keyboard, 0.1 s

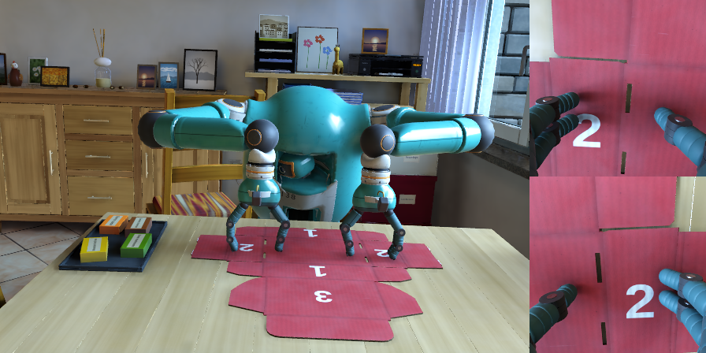R -3 402 1023, -1 100 -7, -100 -1 1, 79, tips 0 -48 145, 12 47 147, -12 48 147. L 243 402 1010, 1 100 -8, -100 1 2, 73, tips 0 45 145, 12 -45 147, -12 -46 146. Base. Camera 422, 1 24 97, 100 -3 0

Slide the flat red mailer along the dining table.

L> z5 thumb 0 2 0 index 0 -2 -1 middle 0 -2 -1
